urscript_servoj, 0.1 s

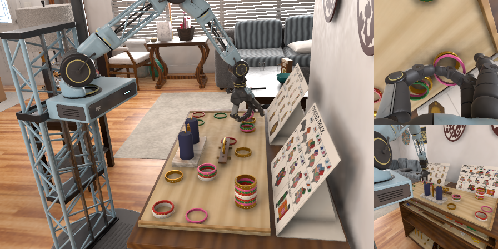R joints -42 53 0 94 6 25 -22, 603 509 38, 7 12 -99, 50 85 13, 0, tips 0 -14 159, 30 97 175, 0 6 160, -30 97 175. Torso joints 575. Base. Camera 1045 -1046 723, -41 82 -40, 91 41 -7
servoj([-0.7358, 0.9300, 0.0018, 1.6470, 0.0974, 0.4388, -0.3886])
rq_move(255)
set_thumb([0.000, -0.014, 0.159])
set_index([0.030, 0.097, 0.175])
set_middle([0.000, 0.006, 0.160])
set_ring([-0.030, 0.097, 0.175])
set_torso([0.575])
set_base([0.000, 0.000, 0.0000])

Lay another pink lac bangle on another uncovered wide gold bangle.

servoj([-0.7366, 0.9323, 0.0013, 1.6458, 0.0974, 0.4379, -0.3878])
set_thumb([0.000, -0.014, 0.158])
set_index([0.030, 0.099, 0.174])
set_middle([0.000, 0.007, 0.161])
set_ring([-0.030, 0.098, 0.174])
set_base([0.000, 0.000, 0.0001])
